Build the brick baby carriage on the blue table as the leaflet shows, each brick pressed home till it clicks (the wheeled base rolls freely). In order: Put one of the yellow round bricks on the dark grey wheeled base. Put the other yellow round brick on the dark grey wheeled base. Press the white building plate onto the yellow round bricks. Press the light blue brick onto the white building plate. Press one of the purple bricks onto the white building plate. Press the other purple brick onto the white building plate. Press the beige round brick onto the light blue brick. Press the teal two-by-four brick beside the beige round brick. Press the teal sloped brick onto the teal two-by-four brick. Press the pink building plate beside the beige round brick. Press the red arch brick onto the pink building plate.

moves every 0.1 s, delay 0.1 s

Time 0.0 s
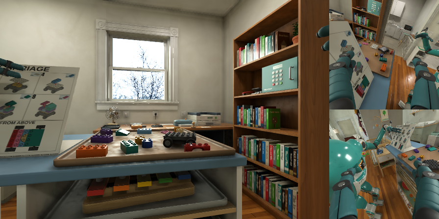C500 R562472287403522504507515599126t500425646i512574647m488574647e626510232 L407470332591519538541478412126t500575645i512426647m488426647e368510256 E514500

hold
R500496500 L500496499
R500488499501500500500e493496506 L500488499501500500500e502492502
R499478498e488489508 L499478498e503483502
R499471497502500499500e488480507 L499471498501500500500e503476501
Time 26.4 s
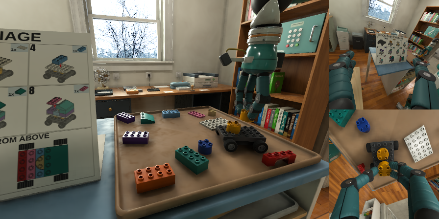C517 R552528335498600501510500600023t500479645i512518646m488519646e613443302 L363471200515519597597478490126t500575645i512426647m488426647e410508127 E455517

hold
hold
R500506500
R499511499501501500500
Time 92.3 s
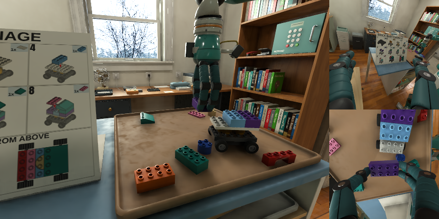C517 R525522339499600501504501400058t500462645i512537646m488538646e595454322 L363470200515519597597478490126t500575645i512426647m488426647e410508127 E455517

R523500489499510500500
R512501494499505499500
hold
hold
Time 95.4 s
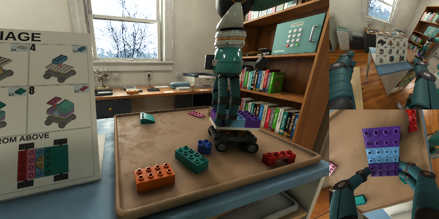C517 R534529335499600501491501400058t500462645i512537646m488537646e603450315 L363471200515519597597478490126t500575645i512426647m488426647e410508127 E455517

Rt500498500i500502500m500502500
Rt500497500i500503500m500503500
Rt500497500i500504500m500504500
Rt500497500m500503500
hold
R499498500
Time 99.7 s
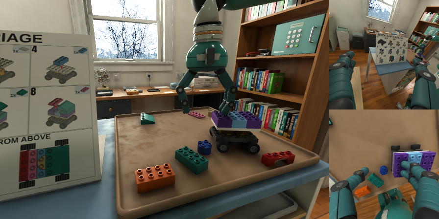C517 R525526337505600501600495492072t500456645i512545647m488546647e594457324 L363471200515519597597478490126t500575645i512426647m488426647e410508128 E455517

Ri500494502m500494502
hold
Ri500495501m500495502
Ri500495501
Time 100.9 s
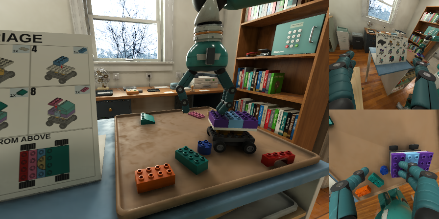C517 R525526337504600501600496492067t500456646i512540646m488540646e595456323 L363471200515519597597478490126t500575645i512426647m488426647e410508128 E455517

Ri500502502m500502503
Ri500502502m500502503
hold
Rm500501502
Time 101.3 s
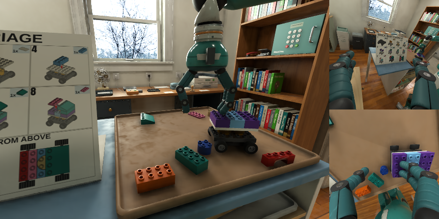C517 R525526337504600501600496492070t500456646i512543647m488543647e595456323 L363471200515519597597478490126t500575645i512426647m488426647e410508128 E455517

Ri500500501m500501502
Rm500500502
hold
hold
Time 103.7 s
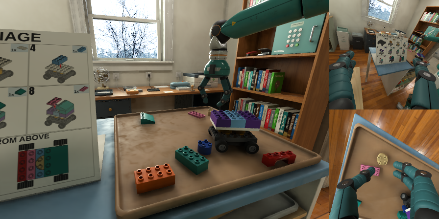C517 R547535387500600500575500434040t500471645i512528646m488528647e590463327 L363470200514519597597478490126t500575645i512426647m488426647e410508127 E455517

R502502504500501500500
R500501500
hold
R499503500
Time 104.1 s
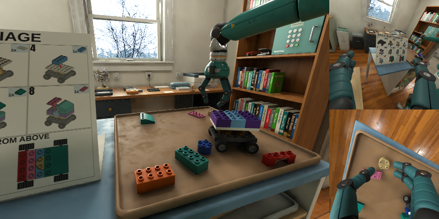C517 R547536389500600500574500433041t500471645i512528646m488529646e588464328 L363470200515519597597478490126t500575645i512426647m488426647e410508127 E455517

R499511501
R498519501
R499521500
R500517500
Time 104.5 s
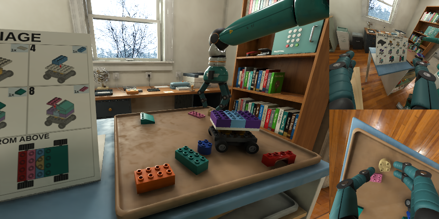C517 R547541389500600500574500433041t500471645i512528646m488529646e588466328 L363471200515519597597478490126t500575645i512426647m488426647e410508127 E455517

R500510500
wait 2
Rt500504500i500496500m500496500
hold
Rt500504500i500496500m500496500
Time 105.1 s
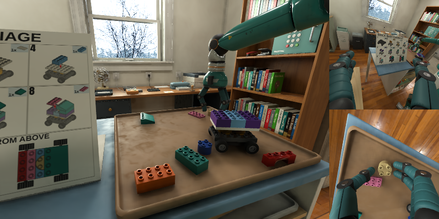C517 R547544389500600500574500433040t500471645i512528646m488528646e587468329 L363471200515519597597478490126t500575645i512426647m488426647e410508127 E455517

Rt500504500i500496500m500496500
Rt500504500i500496500m500496500
Rt500504500i500496500m500496500
Rt500504500i500496500m500496500
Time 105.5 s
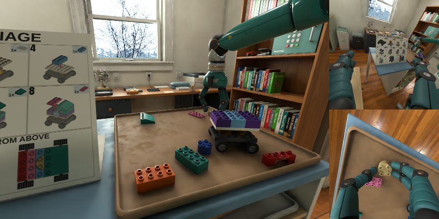C517 R547544389500600500574500433029t500477645i512523646m488523646e587468329 L363471200515519597597478490126t500575645i512426647m488426647e410508127 E455517

Rt500499500i500501500m500496500
Rt500501500i500500501m500500501
Rt500509497i500493498m500494498
Rt500518494i500487496m500489496
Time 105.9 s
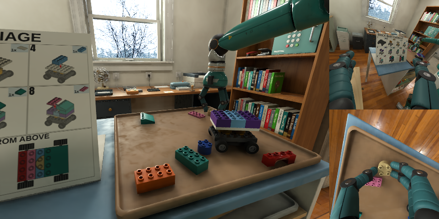C517 R547544389500600500574500433027t500477645i512522647m488521647e587468329 L363471200515519597597478490126t500575645i512426647m488426647e410508127 E455517

R500501500t500516494
Ri500487496m500488496
hold
hold
R500489496500501500500
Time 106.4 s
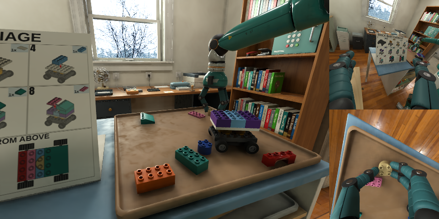C517 R547544389500600500574500433023t500480645i512521646m488520646e587468329 L363471200515519597597478490126t500575645i512426647m488426647e410508127 E455517

R499478490500504500500
R499475480500510500500
R498480470500515500500
R497483465500517500500
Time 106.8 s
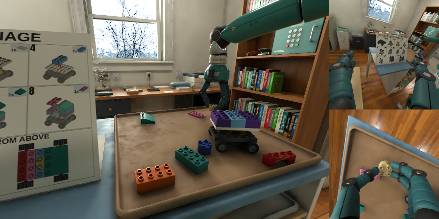C517 R546537385500600500569500428023t500480645i512521646m488520646e591463326 L363471200515519597597478490126t500575645i512426647m488426647e410508127 E455517

R497485464499518500500t500517493i500486495m500486495
R497486464499518500500t500519492i500484494m500485494
R497486464499518500500t500521491i500482494m500483494
R497486464499518500500
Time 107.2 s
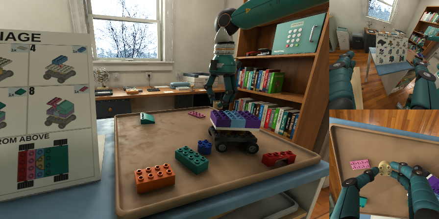C517 R545530370500600501548501412023t500480645i512521646m488519646e599455320 L363471200515519597597478490126t500575645i512426647m488426647e410508127 E455517

R498485464499518500500
R498486464499519500500
R497487463499519500500
R497492463498518500500
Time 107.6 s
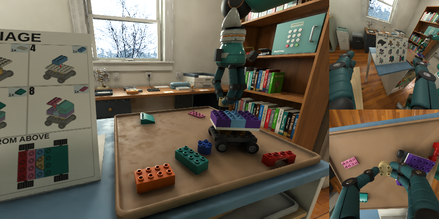C517 R544524354501600501522501403022t500480645i512520646m488519646e605449314 L363471200515519597597478490126t500575645i512426647m488426647e410508127 E455517

R497497464498517500500
R497501468499515500500
R498501474500512500500
R499501486499507500500
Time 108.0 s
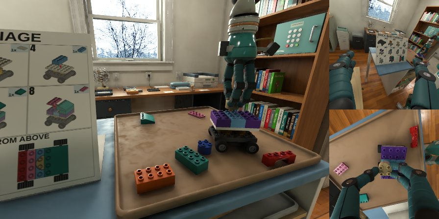C517 R543522339501600501498501400022t500480645i512520646m488519646e608446309 L363471200515519597597478490126t500575645i512426647m488426647e410508127 E455517

R500500496
hold
hold
R499502500
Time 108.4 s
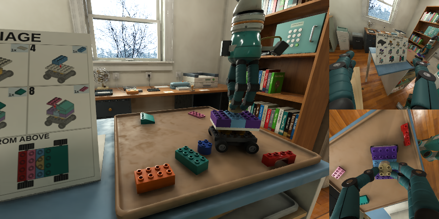C517 R543522335501600500491500400022t500480645i512520646m488519646e609445308 L363471200515519597597478490126t500575645i512426647m488426647e410508127 E455517

R498503500
R499505500
R500505501
R500506500
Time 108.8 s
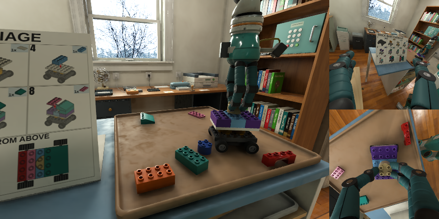C517 R542523335501600500491500400022t500480645i512520646m488519646e609445308 L363471200515519597597478490126t500575645i512426647m488426647e410508127 E455517

R500506500
R500507500
R500508500499500500500
R500509500
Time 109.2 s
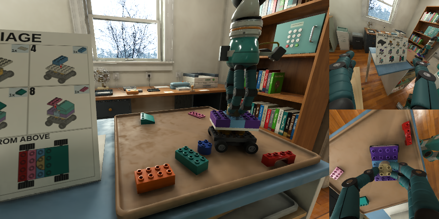C517 R542525336501600500491500400022t500481645i512520646m488519646e608446309 L363471200515519597597478490126t500575645i512426647m488426647e410508127 E455517

R501510500499500500500
hold
hold
hold
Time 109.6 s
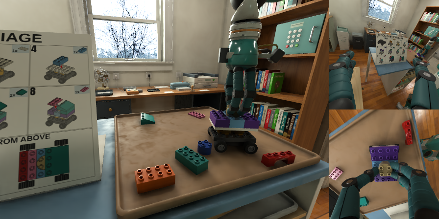C517 R542526336500600500491500400022t500481644i512521646m488519646e608446310 L363471200515519597597478490126t500575645i512426647m488426647e410508127 E455517

hold
R501504500
R500501500500500500500t500515494i500487496m500488496
R499500500t500505498i500495499m500496499
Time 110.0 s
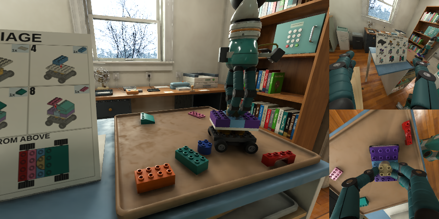C517 R542525336501600499491499400022t500481644i512521646m488519646e608446309 L363471200515519597597478490126t500575645i512426647m488426647e410508127 E455517

Rt500499500i500501500m500501500
R500501500t500498500i500502500m500502500
Rt500497500i500503500m500503500
Rt500497500i500503500m500503500
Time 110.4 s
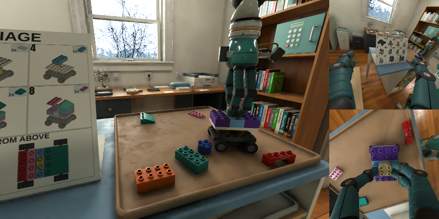C517 R542525335501600499491500400027t500478645i512523647m488522646e608446309 L363471200515519597597478490126t500575645i512426647m488426647e410508127 E455517

hold
Rt500498500m500502500
R500498500t500495501i500503500m500504500
R497487498500499500500t500487501i500511500m500513500
R493477495500497501500t500479501i500519500m500520500
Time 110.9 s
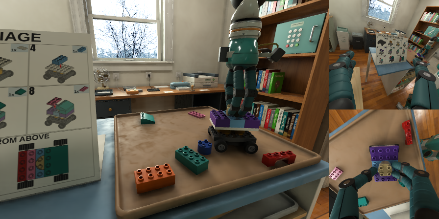C517 R542525335501600499491499400034t500475645i512526647m488525646e608446309 L363471200515519597597478490126t500575645i512426647m488426647e410508127 E455517

R484483487500490500500t500482500i500518500m500518500
R475495479500484500500
R471508477500481500500
R472516478501480500500t500498500
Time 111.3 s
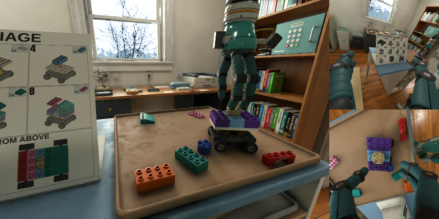C517 R535519330500600500505500400073t500454646i512545647m488545647e606447312 L363471200515519597597478490126t500575645i512426647m488426647e410508127 E455517

R473522479501480500500e477517523
R474523479500481500500e475515522
R474523480500481500500e474517521
R475523481500481500500e473519520
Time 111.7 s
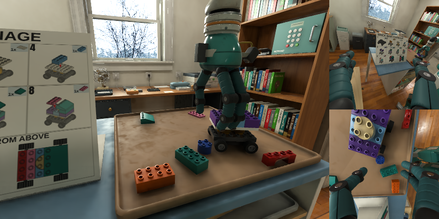C517 R525526322500600500530500405077t500453646i512546647m488546647e597454321 L363471200515519597597478490126t500575645i512426647m488426647e410508127 E455517

R479521483500483501500e475521516
R483520485499487500500e478519514
R490508492500493501500
hold
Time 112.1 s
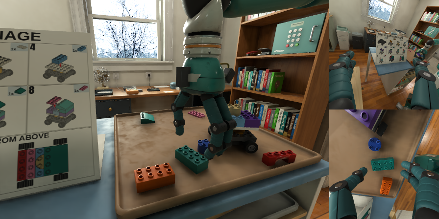C517 R514535314500600500555500417077t500453646i512546647m488546647e586462329 L363470200515519597597478490126t500575645i512426647m488426647e410508127 E455517

hold
R500500500500500500500
R499502501
R499509504500499499500
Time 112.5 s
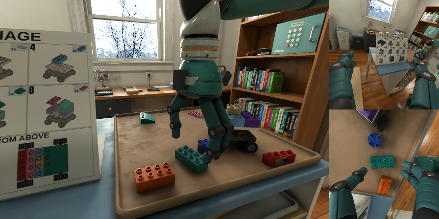C517 R513536313499600500557500418077t500453646i512546647m488546647e585462329 L363470200515519597597478490126t500575645i512426647m488426647e410508127 E455517

R500517506
R500519505
R500516503
R500509500
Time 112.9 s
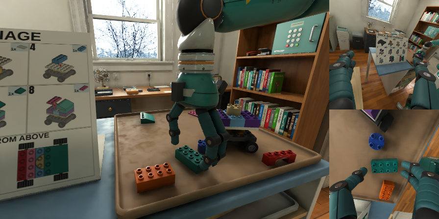C517 R513542315500600500558500419077t500453646i512546647m488546647e584465330 L363470200515519597597478490126t500575645i512426647m488426647e410508127 E455517

hold
hold
Rt500504500i500496500m500496500
Rt500505500m500495500
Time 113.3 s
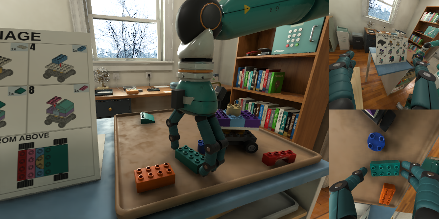C517 R513544315500600500558500419077t500453646i512546647m488546647e584466330 L363470200515519597597478490126t500575645i512426647m488426647e410508127 E455517

Ri500495500m500495500
Rt500504500i500495500m500495500
Rt500504500i500495500m500495500
Rt500505500i500495500m500495500
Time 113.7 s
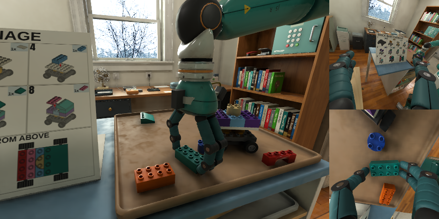C517 R513544315500600500558500419065t500458646i512541647m488540647e584466330 L363470200515519597597478490126t500575645i512426647m488426647e410508127 E455517

Rt500505500i500495500m500495500
Rt500499500i500499500m500499500
Rt500508499i500494499m500494499
Rt500518497i500487498m500487498
Rt500526494i500482497m500482497
Rt500524494i500482497
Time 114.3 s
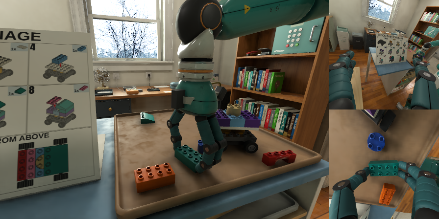C517 R513544315500600500558500419059t500462646i512537647m488537646e584466330 L363470200515519597597478490126t500575645i512426647m488426647e410508127 E455517

Rt500525494i500480496m500480496
Rt500524494
hold
R500498500
R501489501
R504477502500502500500
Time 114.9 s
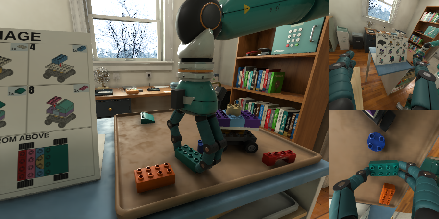C517 R513544315500600500558500419058t500462645i512537647m488537646e584466330 L363470200515519597597478490126t500575645i512426647m488426647e410508127 E455517

R511469505500508500500
R518466509500514500500
R522465512500516500500
R525465513500517500500
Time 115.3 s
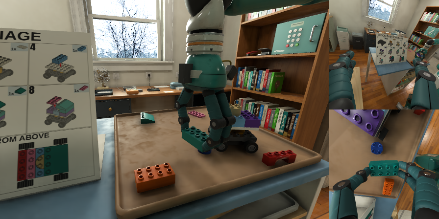C517 R516534316500600500551500414058t500462645i512537647m488537646e590459326 L363470200515519597597478490126t500575645i512426647m488426647e410508127 E455517

R528469514500517500500
R531474516500517501500
R534482518500517501500
R537488520500517500500
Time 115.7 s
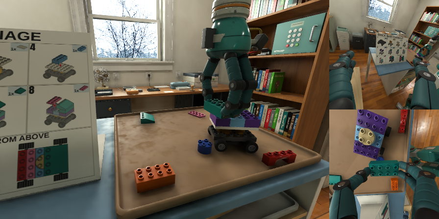C517 R527520322500600501529501404058t500462645i512537647m488537646e603449315 L363470200515519597597478490126t500575645i512426647m488426647e410508127 E455517

R537495519500516500500
R534499518500515500500
R528503515500512500500e512494482
R521506511500508499500
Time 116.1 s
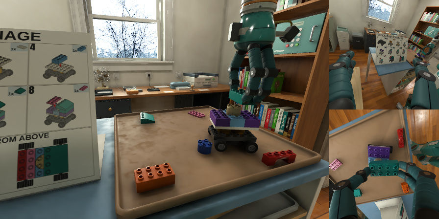C517 R545515331499600501502501400058t500462645i512537647m488537646e612441302 L363470200515519597597478490126t500575645i512426647m488426647e410508127 E455517

R511504506500504499500
hold
R500500500
hold
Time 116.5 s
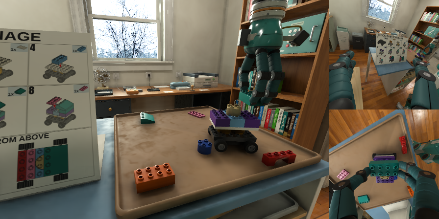C517 R550517334500600501494501400058t500462645i512537647m488537646e614441299 L363471200515519597597478490126t500575645i512426647m488426647e410508127 E455517

R500501500
R499507500500500501500
R498512500500501501500
R498513500
R499512500
